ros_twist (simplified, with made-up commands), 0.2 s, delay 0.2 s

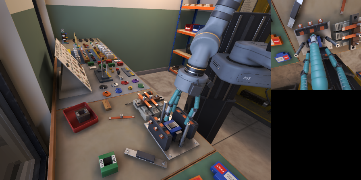R 280 -291 961, 7 -11 -99, -43 -90 7, 80. Base. Camera 712 -408 1345, -83 -11 -54, -16 99 4

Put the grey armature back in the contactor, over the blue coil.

twist: {linear: {x: -0.143, y: -0.051, z: 0.063}, angular: {x: 0.17, y: -0.04, z: -1.25}}
gripper: {position: 0.064}
cmd_vel: {linear: {x: 0.000, y: 0.000}, angular: {z: 0.00}}
